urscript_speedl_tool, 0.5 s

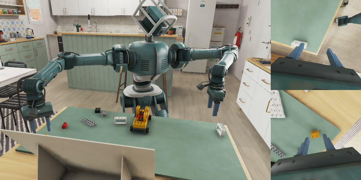R -411 465 688, -1 100 0, -84 -1 -54, 46. L 406 438 849, 1 100 1, 9 -1 100, 78. Base. Camera 546, 0 36 93, 100 -1 0

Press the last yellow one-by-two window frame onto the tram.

speedl(in_tool([-0.001, -0.006, 0.023, 0.00, 0.00, 0.02]), a=5) # right
rq_move(149) # right
speedl(in_tool([0.000, 0.000, 0.000, 0.00, 0.00, 0.00]), a=5) # left
rq_move(74) # left
set_base([0.000, 0.000, 0.000])
